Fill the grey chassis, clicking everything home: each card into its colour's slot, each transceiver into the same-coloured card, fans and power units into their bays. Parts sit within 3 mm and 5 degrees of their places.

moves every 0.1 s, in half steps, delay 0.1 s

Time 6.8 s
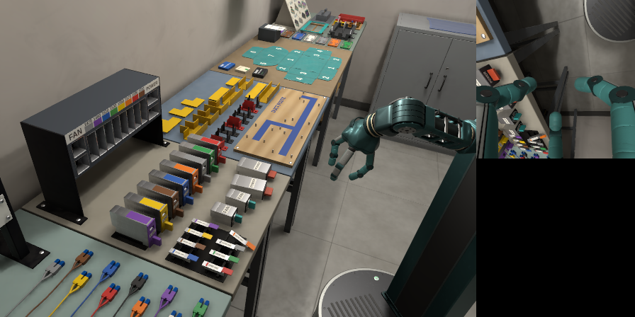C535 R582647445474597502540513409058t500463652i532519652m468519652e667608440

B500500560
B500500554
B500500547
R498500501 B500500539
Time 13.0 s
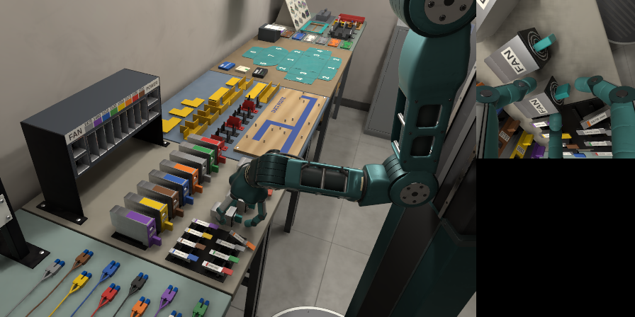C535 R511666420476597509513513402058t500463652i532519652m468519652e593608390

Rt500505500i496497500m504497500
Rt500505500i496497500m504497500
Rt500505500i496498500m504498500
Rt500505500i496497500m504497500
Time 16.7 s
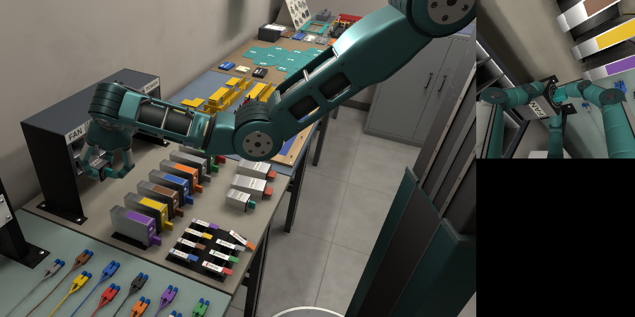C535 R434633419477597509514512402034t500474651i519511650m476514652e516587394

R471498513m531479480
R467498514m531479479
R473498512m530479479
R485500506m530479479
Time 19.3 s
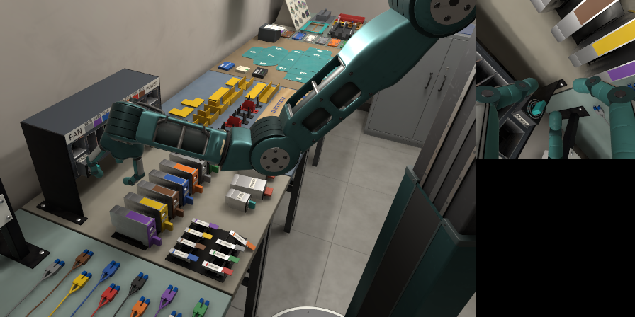C535 R440635420465591522495522403054t500465652i530517652m469518652e524594391

R514512508511524519500
R507510508510518515500
R493504511506512511500
R477504513504506505500
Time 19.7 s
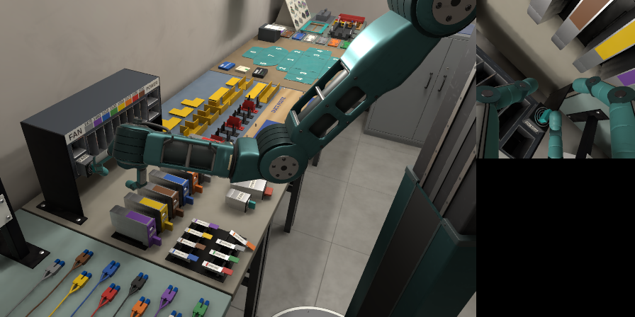C535 R442637422458584535477527407054t500465652i530517652m469518652e528596389

R463502516
R459500517
R462498514
R469500509
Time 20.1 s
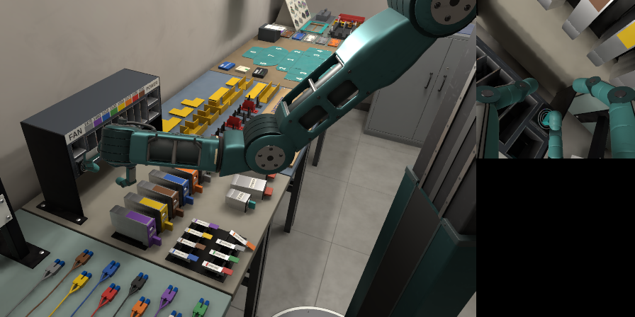C535 R435637425458583537475528407053t500465652i530517652m470517652e522592390

R473498508
R471500513m493504503
R464502518m490506504
R465502521m485509505
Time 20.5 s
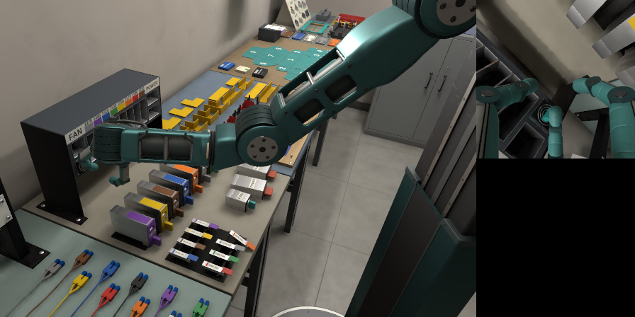C535 R431637424457583536477528407045t500465652i530517652m481511648e517588390

R472504523498504501500m480512507
R475504524m475515508
Rm471517508
Rm468518508
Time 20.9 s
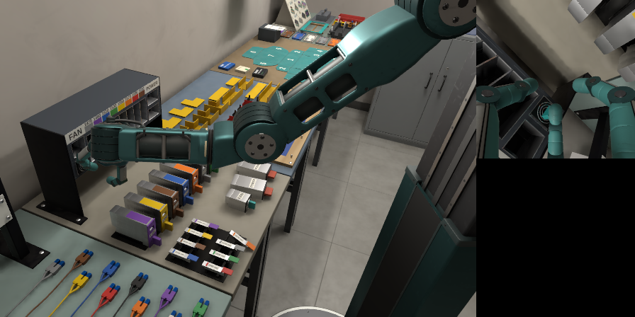C535 R430637424457583535477528407042t500465652i530517652m484509647e515586390

R488504519t500495500i505503500m461523506
R510504511t500492500i507504500m454527504
R537502495m453527501
R562500477m457525499
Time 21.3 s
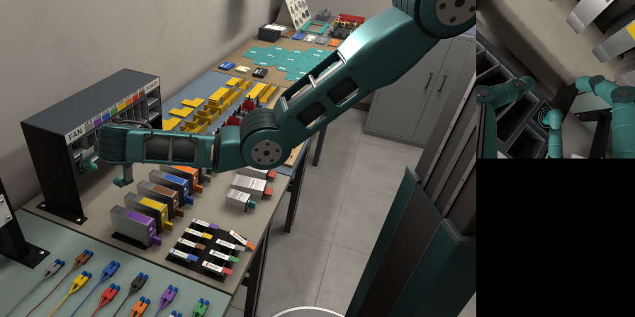C535 R434637426457583536476528407062t500459652i535520652m469518652e519590391

R584500473499498496500m466519496
R601506486497492491500m501500500
R606506505493488488500m523487502
R604508528492484484500m527485502
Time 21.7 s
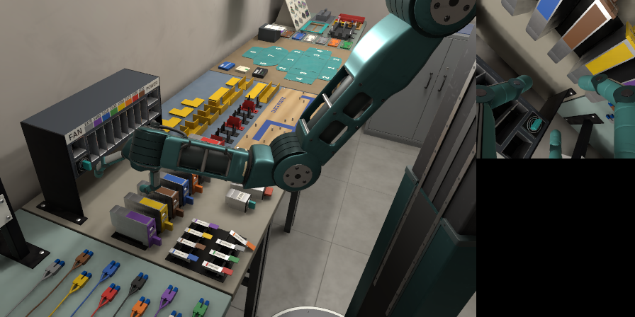C535 R452638421459585533481527406088t500457652i537521652m439535652e535601390

R599512542491482482500m518489500
R598514545491482482500
R596512541492482484500
R597510537492480484500
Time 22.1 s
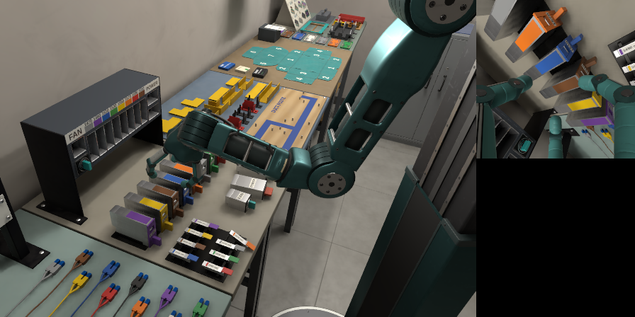C535 R473641429466591522496522402070t500457652i537521652m461522653e554608393

R599512536492482484500
R599516536494484485500
R597522537495486487500
R595526537496488489500
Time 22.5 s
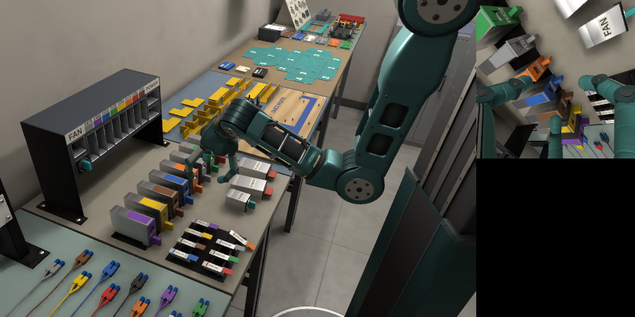C535 R494644436474596513511516402070t500457652i537521652m462522653e570610394

R595528537497490491500
R594528535497492492500
R594530534497492492500
R591530532497492492500
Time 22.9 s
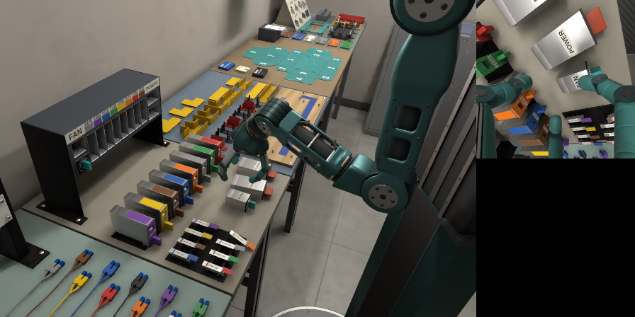C535 R514649444479597508519512403070t500457652i537521652m462522653e583610387

R579526530497494492500
R565522525498496494500
R542514516499496496500
R520506508
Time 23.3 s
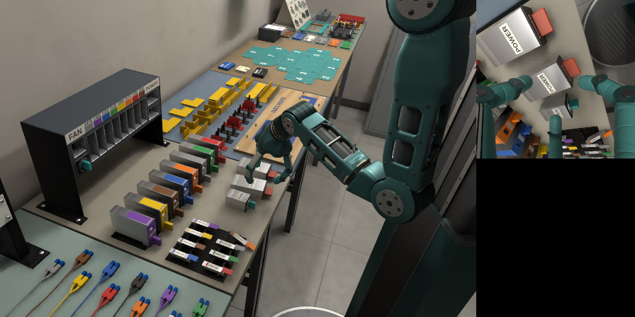C535 R530655449482598504524509403070t500457652i537521652m462522653e586609379

hold
hold
R498514501
R497528499t500504500i495497500m506497499
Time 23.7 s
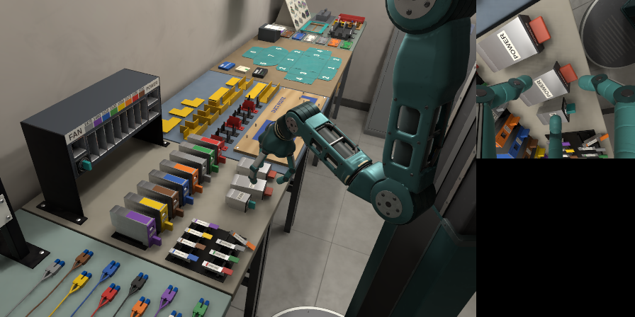C535 R531655450483598504524509403070t500457652i537521652m462522653e585608378

R497538499t500501501i500500501m501499500
R500540500t500505500i494496499m507496499
R500538500t500499500i502501500m499501500
R500534500
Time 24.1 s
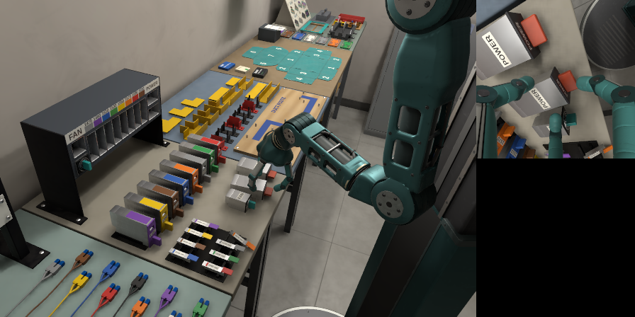C535 R531663450483598504524508403061t500460652i533519652m467519652e586608378

R500520500
R500506500502498499500
hold
R500500500500500500500
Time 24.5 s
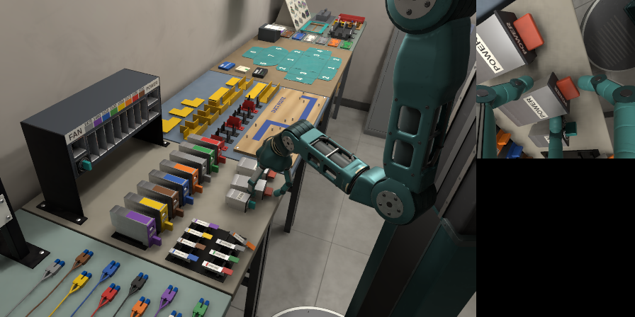C535 R531667450483598505525509404067t500458652i536521652m464521652e586608378

R500500500
Rt500505500i496498500m504498500
hold
Rt500505500i496498500
Rt500505500i496498500m504498500
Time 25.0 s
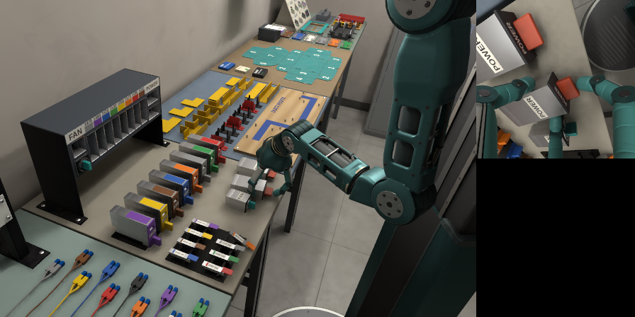C535 R531667450483598505525509404061t500462652i534520652m466519652e586608378

Rt500499500i496498500
Rt500505499i494497499m506497499
Rt500516495i481489493m519489493
Rt500526490i471483485m530483485
R500486500t500527489i468481483m532481483
R500458500i470482484
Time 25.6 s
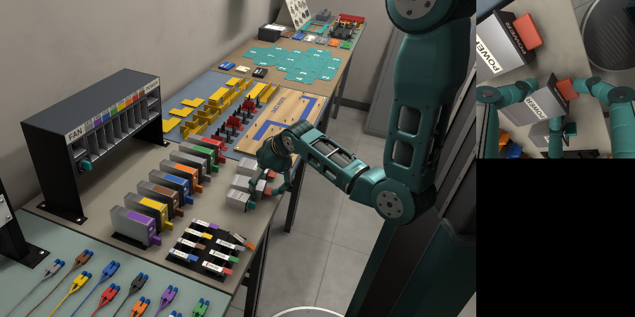C535 R531667450483598505525509403053t500465652i529517651m470518652e586608378

R498428501
R498406501
R488400507
R467406521500502500500
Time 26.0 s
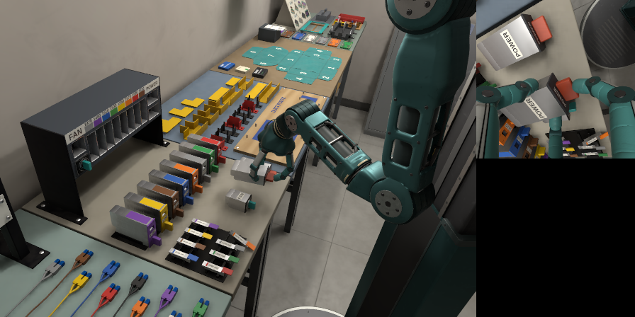C535 R531651450483598505525509404052t500465652i529517651m470518652e585609379

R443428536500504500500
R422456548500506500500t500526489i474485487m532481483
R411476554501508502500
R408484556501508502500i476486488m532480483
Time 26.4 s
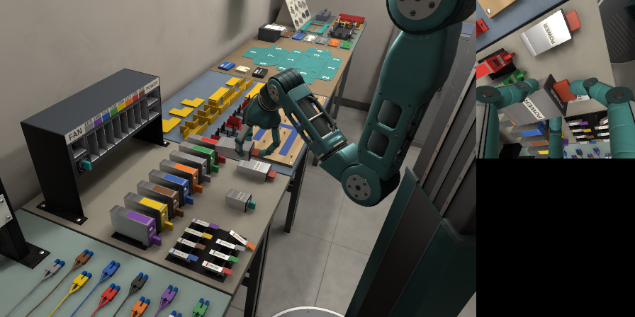C535 R518638458484599506522509403050t500466652i526515650m470518652e575610392

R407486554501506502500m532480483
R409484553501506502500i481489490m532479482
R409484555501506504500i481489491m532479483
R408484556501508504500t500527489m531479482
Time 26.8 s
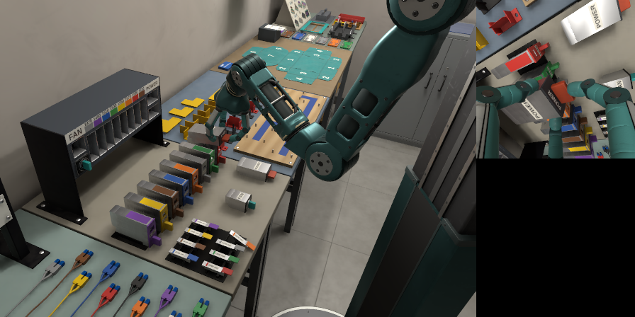C535 R499635469484598506517509402047t500466652i523513649m470518652e558608407

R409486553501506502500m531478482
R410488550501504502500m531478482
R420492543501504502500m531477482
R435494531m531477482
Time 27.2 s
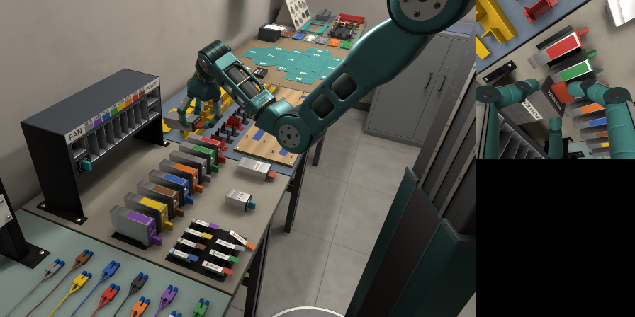C535 R480633481483598507513509401047t500466652i523513649m470518652e542599419

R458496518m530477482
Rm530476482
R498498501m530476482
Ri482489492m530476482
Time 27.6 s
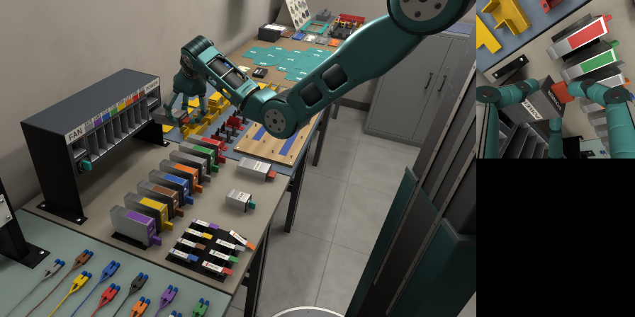C535 R472633484483598507512509401047t500466652i523513649m470518652e534594423

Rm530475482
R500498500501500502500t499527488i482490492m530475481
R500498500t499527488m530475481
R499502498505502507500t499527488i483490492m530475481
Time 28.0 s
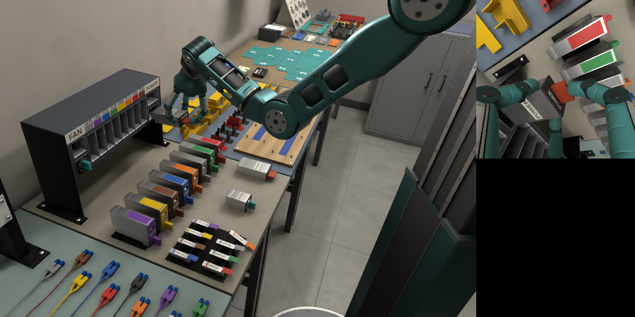C535 R472633484483598507512509401047t500466651i523513650m470518652e535594423

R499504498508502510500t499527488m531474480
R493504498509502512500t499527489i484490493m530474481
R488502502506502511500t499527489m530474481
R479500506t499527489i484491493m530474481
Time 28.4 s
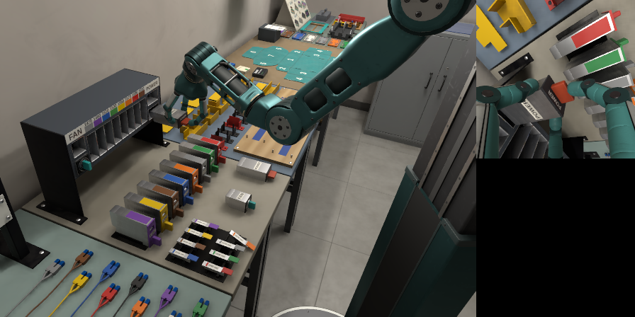C535 R471634484477596512510515402047t500466651i523513650m470518652e537596421

R472500510t499527489m530474481
R463498516501500502500t499527489m530474481
R458498518t499526489i485491494m530473480
R453498517t499526489m529474481
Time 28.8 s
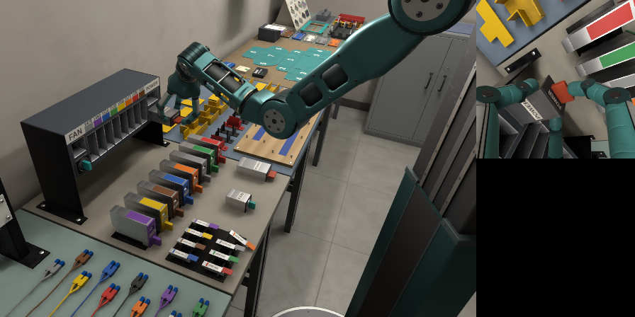C535 R465634487475596513509515402047t500466651i523513650m470518651e534593423

R455498517t499526489i486492494m528474482
R472498510t499526489m527474482
Rt499526489m527474482
Rt499526489m527473482
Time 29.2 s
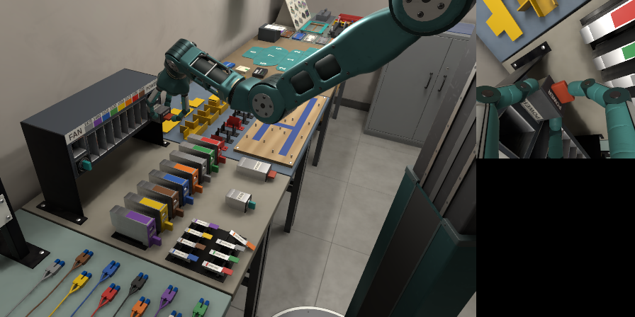C535 R458634490475596512509515402048t500466651i523513650m470517651e527587427

Rt499526489i487492495m527473482
R497500499t499520492i490494496m524483488
Rt500507498i497498499m508492497
Rt500499500i501500500m499500500
Rt500499500
Rt500499500i501501500m499501500
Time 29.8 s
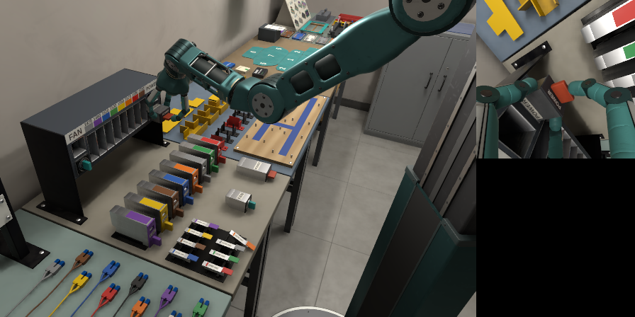C535 R457634490475596513509515402051t500463652i524514650m468518652e527587427

Rt500499500i502501500m499501500
Rt500495500i507504501m495503500
Rt500493500i510506501m494503500
Ri510506501m497502500
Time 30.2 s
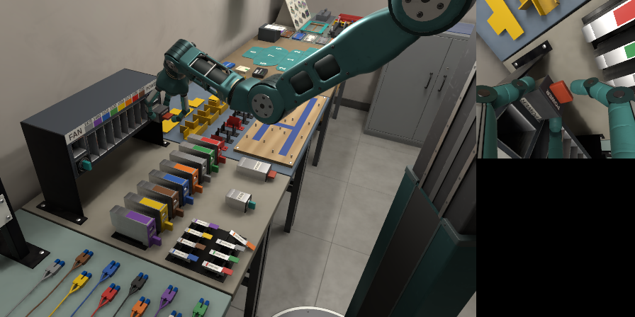C535 R457634490475596513509516402059t500459652i529516651m465520652e527587427

Rt500499500i506504501m499501501
R504500499
R526500490i502501501
R551502481
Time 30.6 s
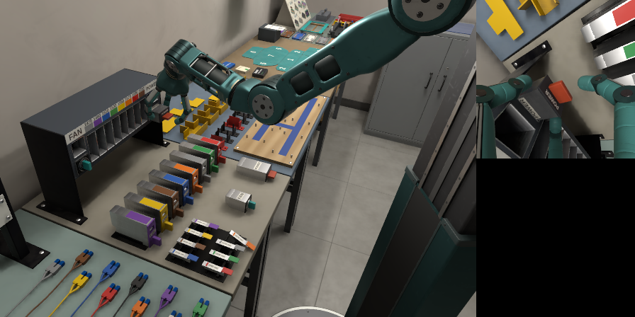C535 R458634490475596513509516402069t500457652i536521652m463522652e527587426

R570502476500504500500
R573502479501510502500
R557508498503520508500
R535514519503528509500
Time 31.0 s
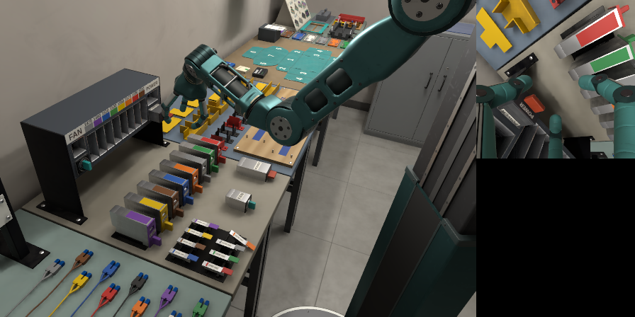C535 R472634485474595515504517401070t500457652i537522653m463521653e537596421

R519514529503530509500
R512512527503526509500
R495508521502516506500
R477504517503508501500
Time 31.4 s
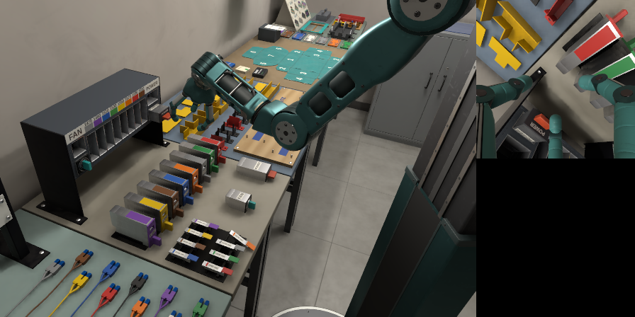C535 R476637491471593523483519403070t500457652i537522653m463521653e540598420

R459500517
R451498518500500500500
R453498517m499501500
R462500514
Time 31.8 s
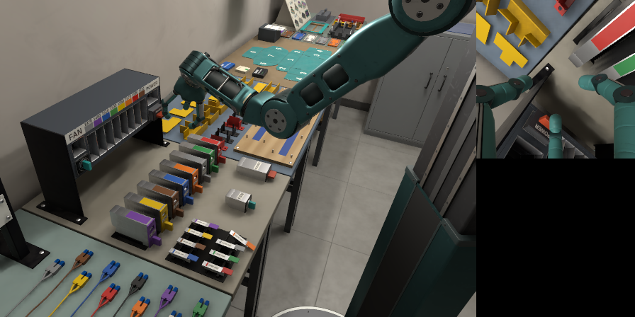C535 R468637495471593524482519404069t500457652i537522653m464521652e534593423

R471500509m498501500
R472498510
R465500515m491505502
R460500519m487507503
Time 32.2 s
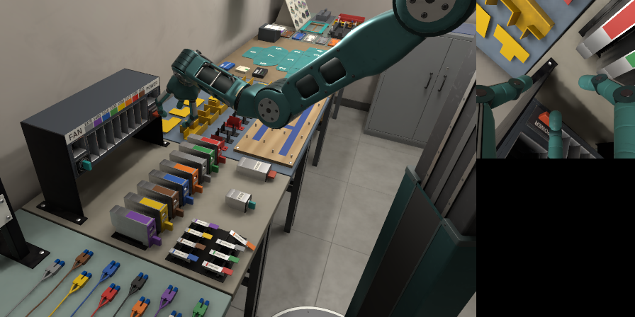C535 R464637495471593523483519403062t500457652i537522653m472516650e529589426

R465502521m483510504
Rm478513505
Rm474515505
Rm470517505
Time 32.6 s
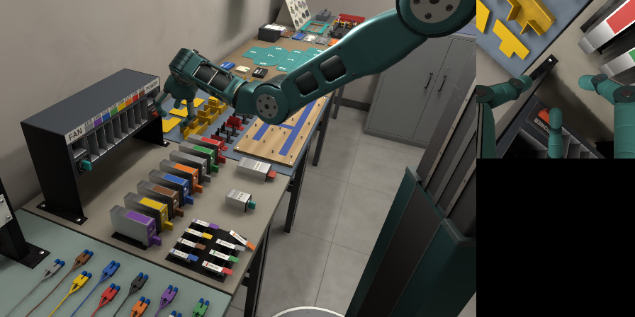C535 R462637495471593522485519403059t500457652i537522653m477513648e527587427

R478502521t500502500i498499500m487508506
R498502511t500508501i493496500m495503505
R526504501t500511500i490494500m497501504
R562508483499504498500t500512500i489494500m500500502
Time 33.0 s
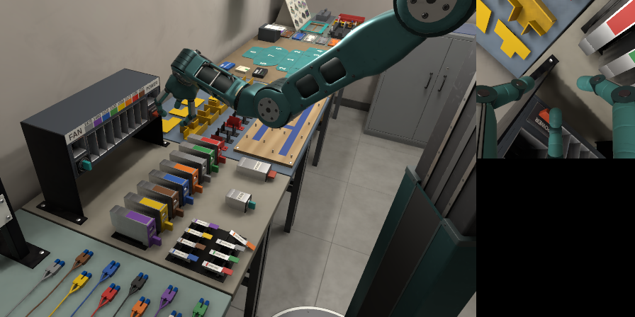C535 R463636495470592523484519403054t500462653i533519653m475515651e529589426

R594510467497498492500t500503499i497498499m504498499
R603508462493488488500t500511497i487492495m517490494
R595514469489480483500t500502500i498499500m502499500
R580522479489474481500t500502501i499499501
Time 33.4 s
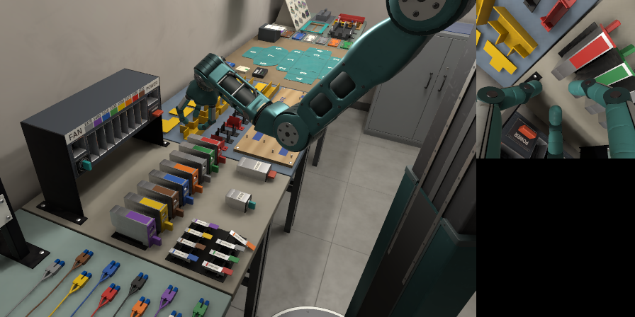C535 R481639489474595519490517402031t500474651i522513650m483510650e542599419

R563526487488474479500t500505499i493496498m504497498
R550524490489476481500t500500501i501500501m497502501
R540518492493482486500
R525508493495490493500
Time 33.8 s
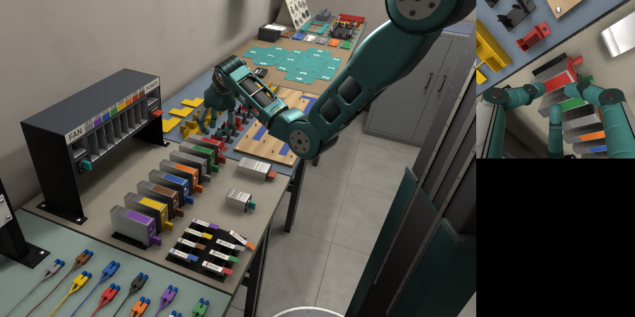C535 R494644486485599507510509401031t500475652i520512651m481511651e549602418

hold
hold
R498500501
R498502501
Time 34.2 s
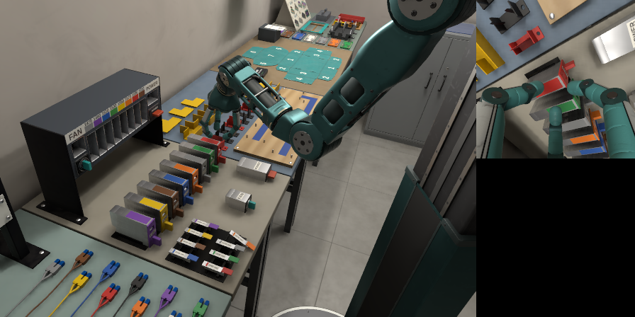C535 R496644485487599506512507401037t500473653i523513652m477513652e550603418

R497512499
R499522498
R501532497
R500538500
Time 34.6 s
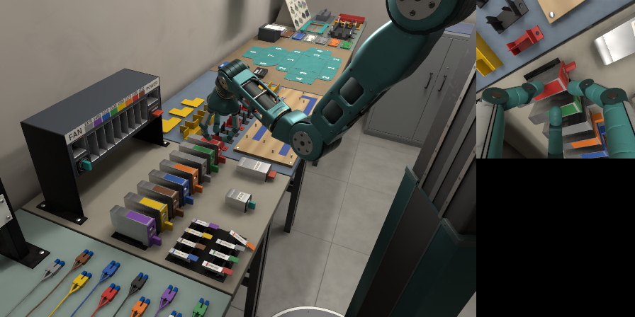C535 R496647485487599506512507401037t500473653i523513652m477513652e551603417

R500540500
R500534500
R500520500
hold
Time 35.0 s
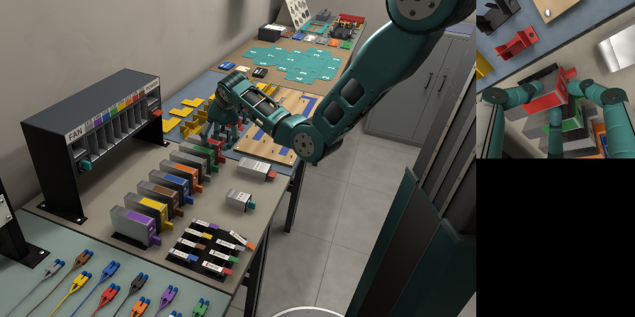C535 R496655485487599505512507401037t500473653i523513652m477513652e551603417

hold
Rt500503500i498499500m502499500
Rt500506500i496498500m504498500
Ri496498500
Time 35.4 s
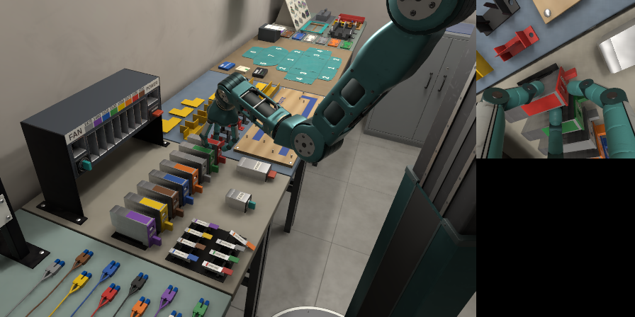C535 R496655485487599506512507401035t500475653i522513652m478513652e551603416

Rt500506500i496497500m504498500
Rt500501500i496497500m499500500
Rt500500499i496497500
Ri498499500
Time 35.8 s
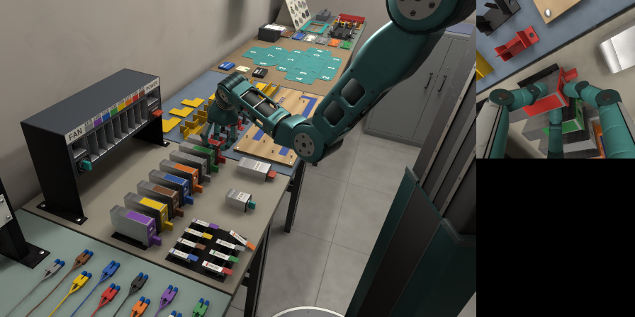C535 R496655485487599506512507401028t500478653i518510653m479512653e551603416

Rt500513495i489493494m514492494
Rt500521491i480488487m523487487
Rt500518492i482489489m521488489
R500496500t500520491i480488487m523486487
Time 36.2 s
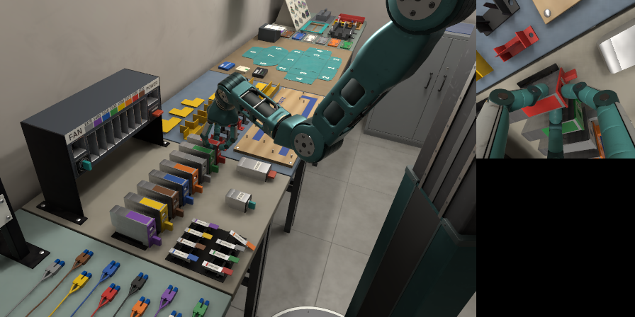C535 R496655485487599506512507401023t500481652i515509651m481511652e551603416

R499476498t500520490m524486486
R499452498i479488487
R498426501t500521489i479488486m525485484
R497412499i479487486m525485484
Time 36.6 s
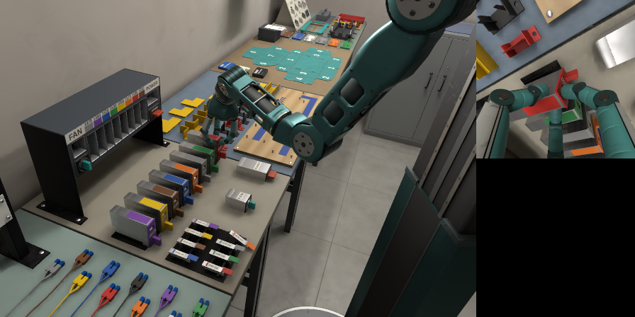C535 R496649485487599506512507401022t500481652i514508651m481511652e551603417

R487410488t500523488i477486485m527484483
R474418471501500502500t500525486i474485482m530482480
R457438452501500504500t500527485i473484480m531481478
R443458438501500504500i473484480m531481478
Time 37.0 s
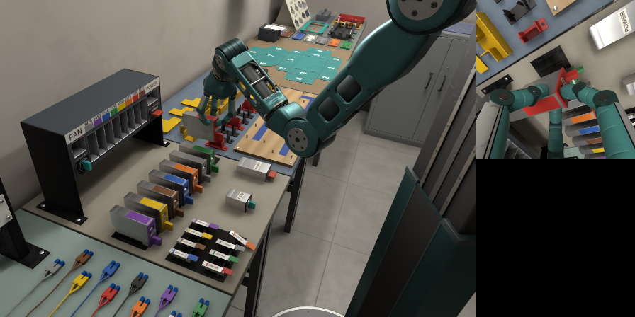C535 R492631481486599506512508401021t500481652i514508651m482511652e547602418

R436466432501500504500m531481478
R435468434502500506500m531481478
R433472446502500506500i474484481m531481478
R431478464i474484481m531481478
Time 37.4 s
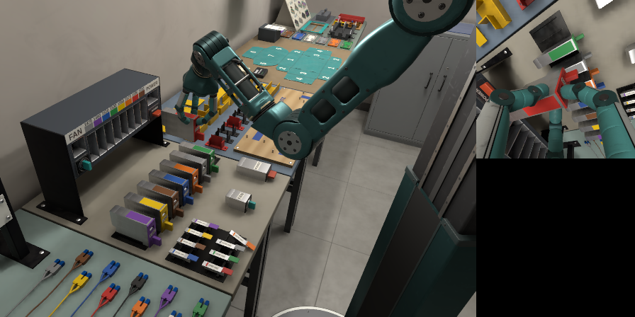C535 R479624467483598508512510401021t500481652i514508651m481511652e541600414

R435486486499500503500i474484481m531480478
R448494502499500503500i474484481m531480478
R470498507i474484481m531480478
R491498503501500502500i474484481m531480478
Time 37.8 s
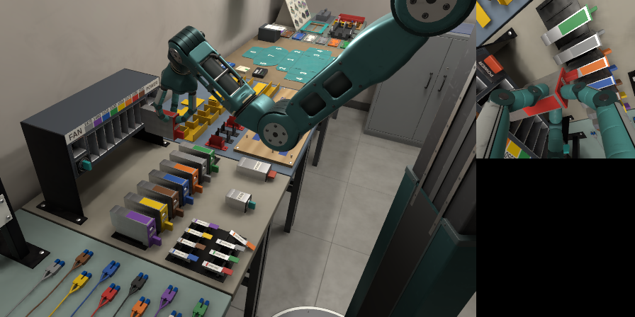C535 R466622465482598508511510401021t500481652i514508651m482511652e532596415

Ri474484481m531480477
Ri474484481m531480477
Ri474484481m531480477
Ri474484481m531480477
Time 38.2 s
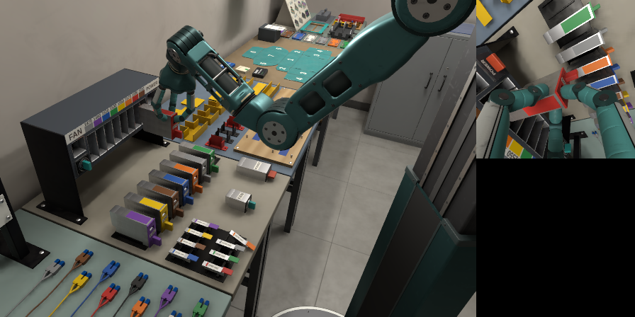C535 R466622465481598508511510401021t500481652i514508651m482511652e532595415

R493500505i474484481m530480477
R481500513500496500500i474484481m530480477
R472500517i474484481m530479477
R470500516i474484481m530479477
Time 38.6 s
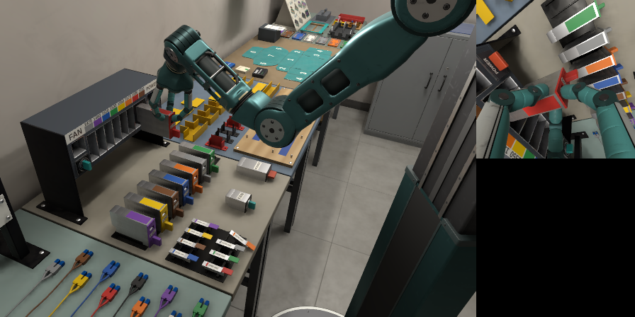C535 R464622467481598508513510401021t500481652i514508651m482511652e530594416

R464500513i474484481m530479477
R457498516i474484481m530479477
R453498517i474484481m530479477
R454498519i474484482m530479477
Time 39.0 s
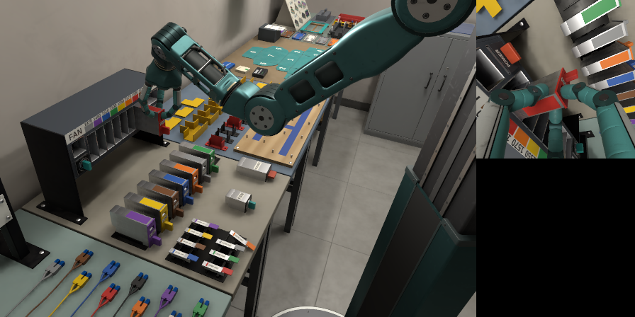C535 R455622470481598508513510401021t500481652i514508651m482511652e525589419

R465498515i475484482m530479477
R483498506i475484482m530479477
Ri475484482m530479477
Ri475484482m530478477
